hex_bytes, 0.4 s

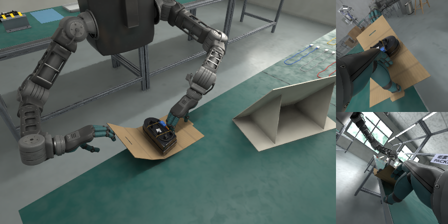R -225 630 557, 58 76 28, 68 -65 34, 65, tips 15 7 124, 21 87 126, 4 86 125, -12 88 122. L 51 676 702, -1 100 0, 79 1 61, 74, tips 16 -3 125, 21 -92 125, 4 -93 125, -13 -95 122. Base. Camera 1492, 1 66 75, 100 -1 0

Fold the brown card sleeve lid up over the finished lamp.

60BACE8287E486778E51E8008008008008008008008008008008008008008008008008008003207FC80E7FA800800800800800800800800800800800800
